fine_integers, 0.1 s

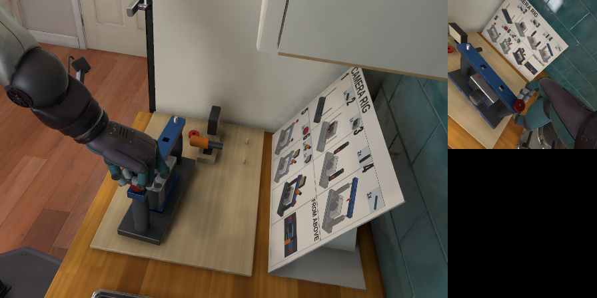R 518 95 167, 0 0 -100, 92 39 0, 31, tips 15 23 124, 24 69 126, 6 70 125, -10 40 66, -21 39 60. Camera 753 -267 643, -18 72 -68, 94 33 10
51796,9548,16721,17392,26161,-1,3127,1518,2300,12405,2374,6862,12566,630,6993,12497,-959,4005,6566,-2099,3880,5973

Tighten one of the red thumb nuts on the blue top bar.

51786,9535,16723,17400,26161,4,2500,1518,2600,12405,2374,6562,12466,630,6593,12497,-965,4005,6527,-2075,3877,5971
